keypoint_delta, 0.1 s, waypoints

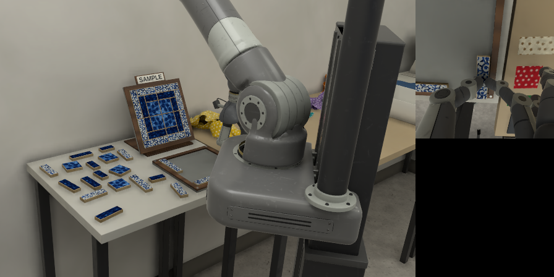R 121 625 1397, 0 100 0, 76 0 65, 2, tips 0 -15 176, 30 107 170, 0 10 178, -30 107 170. Base. Camera 1482, 2 39 92, 100 -6 0

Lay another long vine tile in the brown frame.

R501512501503500503497500497t500504498i500500500m500495498r500500500 B500500500
